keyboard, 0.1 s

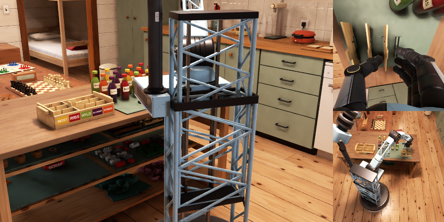R 104 529 2335, -13 98 16, -64 -20 74, 31, tips 0 -28 176, 30 25 178, 0 26 178, -30 25 178. Base. Camera 1464, 0 33 95, 100 0 0

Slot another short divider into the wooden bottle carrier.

> a1 f7 x2 thumb 0 2 0 index 0 -1 0 middle 0 -3 0 ring 0 -3 0
